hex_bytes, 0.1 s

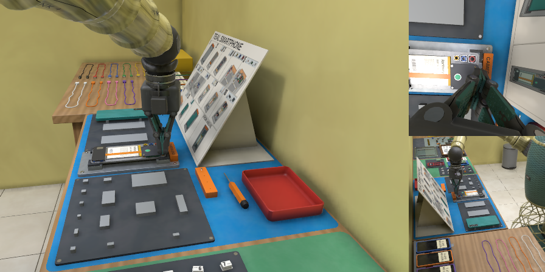R -90 315 695, 0 100 8, 100 0 0, 0. Camera 359, 1 39 92, 100 -2 0

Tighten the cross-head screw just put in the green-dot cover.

7FD8258007C9800A99FFF
